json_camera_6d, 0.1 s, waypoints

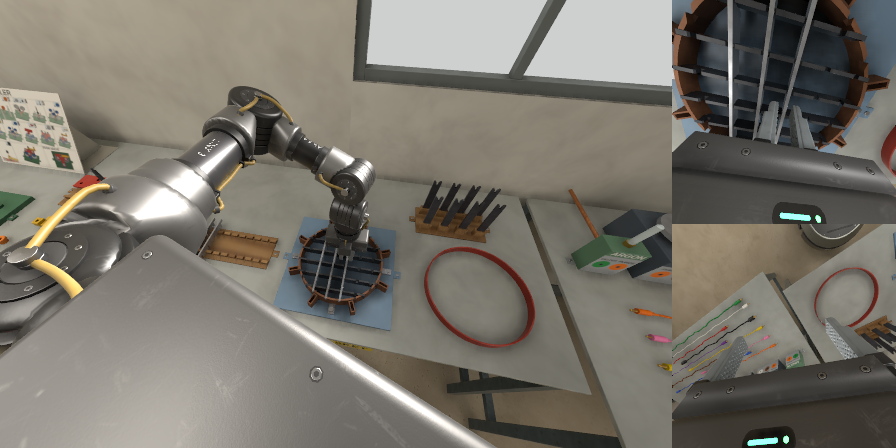R 596 134 188, 0 60 80, -87 -40 30, 110. L 31 96 707, 0 60 80, 98 15 -12, 18. Base. Head 30 53. Camera 692, 0 -60 -80
{"right": {"position": [0.596, 0.134, 0.188], "rotation": [-0.501, 0.691, -0.521, -0.866, -0.399, 0.302], "gripper": 0.110}, "left": {"position": [0.031, 0.096, 0.707], "rotation": [0.190, -0.782, 0.593, 0.982, 0.149, -0.118], "gripper": 0.018}, "base": [0.000, 0.000, 0.000], "head": [0.524, 0.925]}

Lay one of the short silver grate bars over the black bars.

{"right": {"position": [0.596, 0.134, 0.189], "rotation": [-0.500, 0.692, -0.521, -0.866, -0.399, 0.301], "gripper": 0.110}, "left": {"position": [0.016, 0.085, 0.697], "rotation": [0.200, -0.785, 0.587, 0.980, 0.163, -0.117], "gripper": 0.018}, "base": [0.000, 0.000, 0.000], "head": [0.517, 0.923]}
